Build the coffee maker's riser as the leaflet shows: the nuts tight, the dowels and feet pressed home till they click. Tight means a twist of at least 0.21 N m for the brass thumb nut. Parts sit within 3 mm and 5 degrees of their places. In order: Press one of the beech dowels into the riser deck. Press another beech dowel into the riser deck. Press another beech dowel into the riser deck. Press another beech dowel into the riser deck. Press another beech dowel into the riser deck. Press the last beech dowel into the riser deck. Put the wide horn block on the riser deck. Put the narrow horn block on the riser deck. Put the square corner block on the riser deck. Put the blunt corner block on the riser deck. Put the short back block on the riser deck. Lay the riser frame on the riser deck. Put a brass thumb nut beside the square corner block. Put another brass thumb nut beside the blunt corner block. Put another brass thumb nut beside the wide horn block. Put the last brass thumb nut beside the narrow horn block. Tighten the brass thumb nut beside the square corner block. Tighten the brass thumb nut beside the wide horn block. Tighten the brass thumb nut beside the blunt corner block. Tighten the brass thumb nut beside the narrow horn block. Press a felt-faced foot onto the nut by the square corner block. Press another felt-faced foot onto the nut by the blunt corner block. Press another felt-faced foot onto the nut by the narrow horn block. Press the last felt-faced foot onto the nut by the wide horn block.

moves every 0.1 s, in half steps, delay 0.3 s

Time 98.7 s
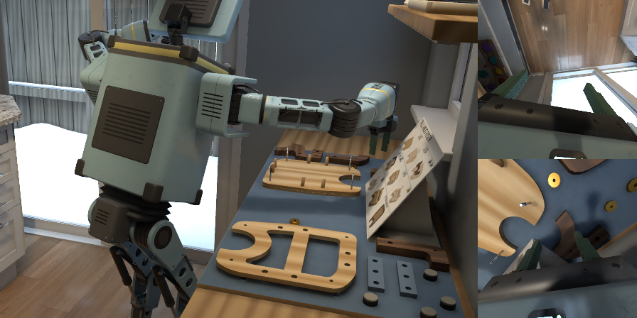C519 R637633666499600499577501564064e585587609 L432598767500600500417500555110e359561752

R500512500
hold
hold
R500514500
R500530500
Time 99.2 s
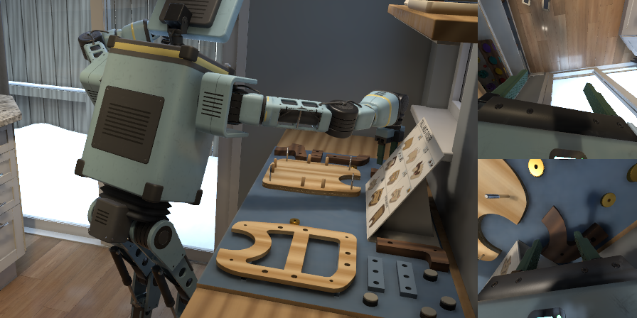C519 R642640666500600499578501563064e584589616 L432598767500600500417500555110e359561752

R501546502
R501554502
R500548500
R500536500
R500518500
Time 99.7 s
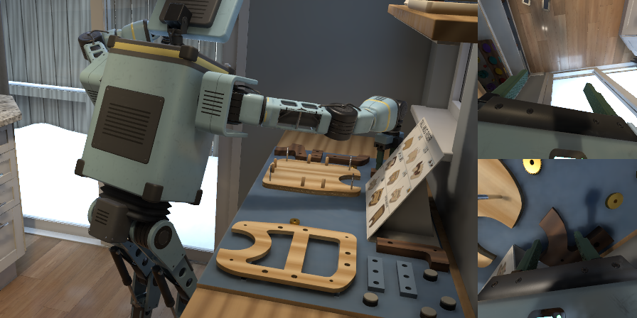C519 R642648666500600499577500563064e584591616 L432598767500600500417500555110e359561752

R500506500
hold
R500500500500502500460
R500500500500502500460
R500500500500500500460
R500500500500500500460
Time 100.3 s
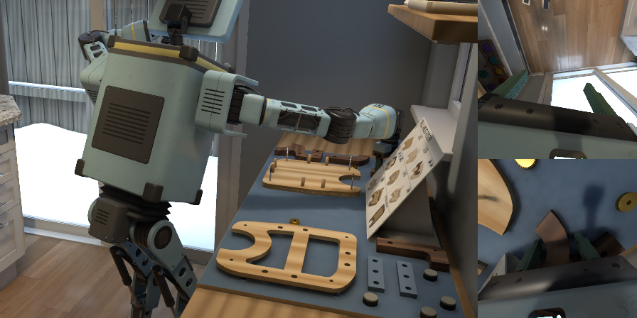C519 R643654666500600499577500563064e583594617 L432598767500600500417500555110e359561752

R500500500500500500490
R500500500500500500490
R500500500500500500490
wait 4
R500486500
R500466500
R500432500
R496406501500494500500
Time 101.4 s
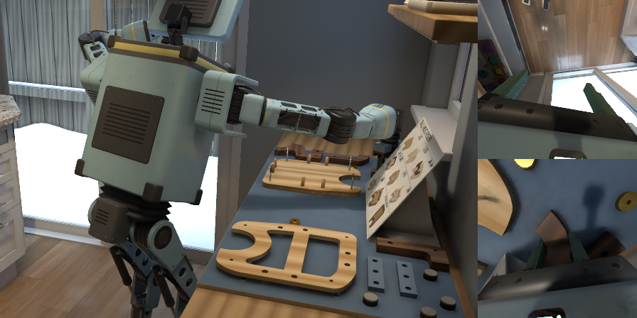C519 R642654666500600499578501563042e583594617 L432598767500600500417500555110e359561752

R474402505500474500500
R446420509499450498500
R424456512499428498500
R410484516498414501500
R406500514499408503500
